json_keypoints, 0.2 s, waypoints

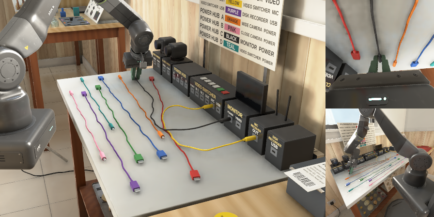R 414 474 21, -16 43 -89, -94 -35 0, 11. Camera 549 -1052 534, -1 92 -40, 100 1 0
{"arm": {"points": [433.3, 423.0, 128.1, 428.6, 479.4, 21.2, 399.9, 468.7, 21.2]}}

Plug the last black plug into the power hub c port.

{"arm": {"points": [435.0, 415.3, 153.1, 429.5, 470.4, 46.1, 410.3, 464.9, 46.2]}}
